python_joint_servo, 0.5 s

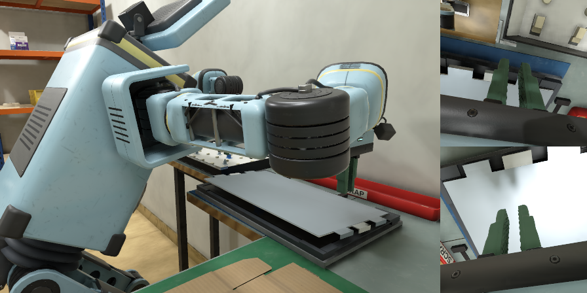R joints 131 93 -91 118 -87 97 -62, 376 -485 101, 0 0 -100, -100 6 0, 14. L joints 129 6 -90 100 97 -89 1, 415 -52 99, 0 0 -100, 100 -6 0, 14. Torso joints 338. Base. Camera -221 -806 332, 61 77 -22, 78 -62 -2
right.servo_j([2.282, 1.624, -1.587, 2.056, -1.511, 1.701, -1.074])
right.gripper.move(0.014)
left.servo_j([2.249, 0.103, -1.575, 1.748, 1.691, -1.557, 0.013])
left.gripper.move(0.014)
torso.move(0.338)
base.move(0.000, 0.000, 0.000)

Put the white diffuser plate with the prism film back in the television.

right.servo_j([2.261, 1.718, -1.571, 1.953, -1.542, 1.708, -1.272])
left.servo_j([2.253, 0.020, -1.571, 1.717, 1.698, -1.554, 0.066])
torso.move(0.339)
